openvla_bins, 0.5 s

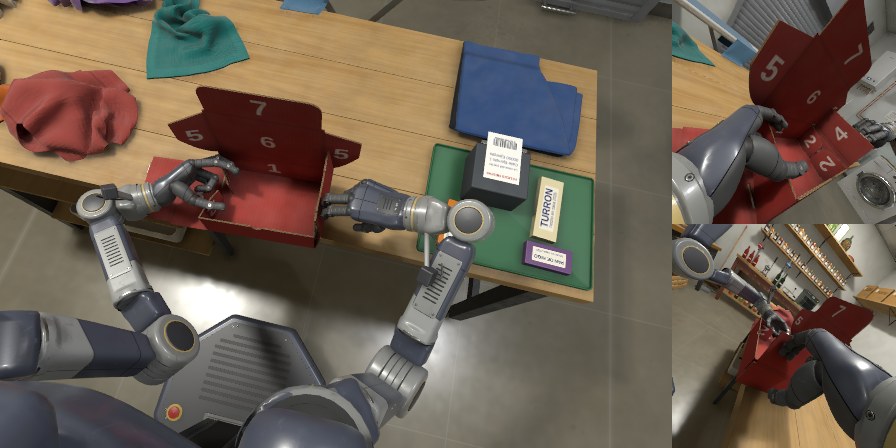R 14 -9 755, -49 14 86, -82 -41 -40, 55, tips 15 11 124, 24 82 125, 6 82 125, -10 40 66, -21 39 59. L -224 -69 813, 94 31 13, -28 93 -22, 65, tips 28 -11 125, 24 -90 126, 11 -91 125, -10 -40 65, -22 -40 58. Base. Camera 1610, 5 -32 -95

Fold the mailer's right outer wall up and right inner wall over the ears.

87 120 146 121 145 100 148 128 128 128 128 128 128 128 128 129 128 128 128 128 128 128 128 128 128 128 128 128 189 128 128 128 128 128 128 128 128 128 128 128 128 128 128 128 128 128 128
